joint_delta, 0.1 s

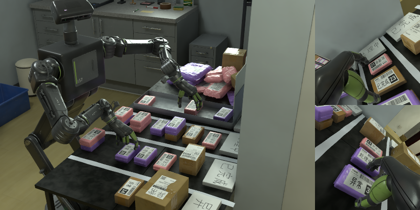R joints 60 26 -104 126 12 -91 98, 349 -22 59, 7 1 -100, 99 14 7, 84, tips 15 -3 125, 24 96 126, 6 96 126, -10 40 66, -21 39 60. L joints 72 63 -80 114 42 -68 67, 518 281 182, 8 1 -100, -99 -14 -8, 84, tips 15 3 124, 24 -96 126, 7 -97 125, -10 -40 66, -21 -39 60. Torso joints 413. Base. Camera 1377 -1248 1073, -51 74 -45, 83 56 -2

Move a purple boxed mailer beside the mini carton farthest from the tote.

R484501490478480520502492t500504500i500498501m500497500r500500500l500500500 L500500500500500500499501t500501500i500500500m500500500r500500500l500500500
